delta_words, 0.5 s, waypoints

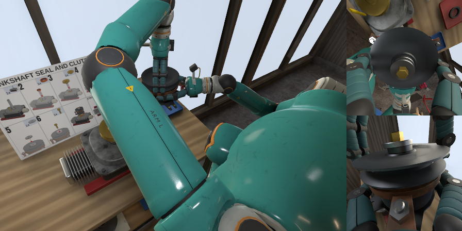R -11 443 570, -99 12 -2, -1 10 100, 105, tips 0 -61 147, 12 60 146, -12 61 146. L -19 398 572, 1 100 -4, -1 4 100, 124, tips 0 72 145, 12 -69 147, -12 -70 146. Base. Camera 708, 5 71 70, 100 -7 0

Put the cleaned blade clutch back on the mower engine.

R left 13 up 31 near 12 tipleft 1 close 15t500551495i500456496m500455497 L left 11 up 24 near 12 tipaway 1 close 14t500452504i500540504m500545504 B501500500
